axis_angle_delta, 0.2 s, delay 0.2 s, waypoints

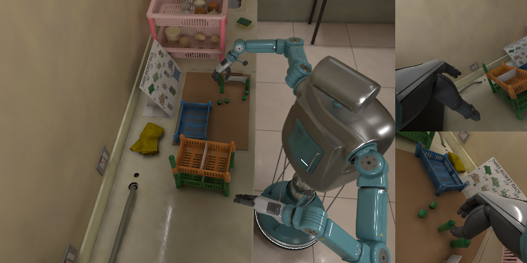R 238 -634 121, 0 0 -100, 100 -4 0, 35, tips 15 22 124, 21 72 125, 4 72 125. L 483 201 395, 18 -50 -84, -79 44 -43, 96, tips 16 13 123, 21 -104 125, 4 -107 125. Base. Camera 749 546 1418, -16 -56 -81, -93 35 -6

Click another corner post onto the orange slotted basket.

right position: 0.0 0.0 -1.0; rotation: 0.88 0.44 -0.19 0.1; gripper: 3.6; thumb: 0.0 0.0 0.0; index: 0.0 0.0 0.0; middle: 0.0 0.0 0.0
left position: -0.1 0.0 0.1; rotation: -0.17 0.24 -0.96 0.2; thumb: 0.0 0.0 0.0; index: 0.1 -0.1 -0.1; middle: 0.0 0.0 0.0
base: 0.0 0.0 0.0
